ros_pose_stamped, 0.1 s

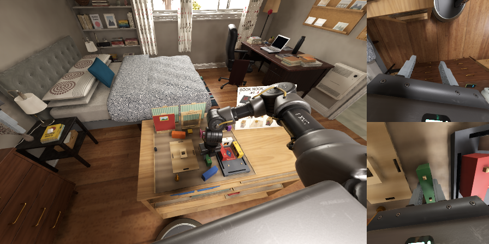R 440 -249 43, 0 0 -100, -5 -100 0, 25. L 420 360 462, 0 0 -100, -90 44 0, 59. Base. Head -15 47. Camera 127 -21 718, 66 -18 -73, -26 -96 0
right_pose: {position: {x: 0.4399, y: -0.2494, z: 0.0428}, orientation: {x: -1.000, y: 0.023, z: 0.000, w: 0.000}}
right_gripper: {position: 0.0248}
left_pose: {position: {x: 0.4200, y: 0.3604, z: 0.4621}, orientation: {x: 0.531, y: -0.847, z: 0.001, w: 0.001}}
left_gripper: {position: 0.0591}
base: {forward: 0.0000, left: 0.0000, turn_left: 0.000}
head: {pan: -0.266, tilt: 0.812}

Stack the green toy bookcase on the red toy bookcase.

right_pose: {position: {x: 0.4399, y: -0.2499, z: 0.0486}, orientation: {x: -1.000, y: 0.023, z: -0.001, w: 0.000}}
right_gripper: {position: 0.0004}
left_pose: {position: {x: 0.4201, y: 0.3603, z: 0.4621}, orientation: {x: 0.531, y: -0.847, z: 0.001, w: 0.001}}
base: {forward: 0.0002, left: 0.0000, turn_left: 0.000}
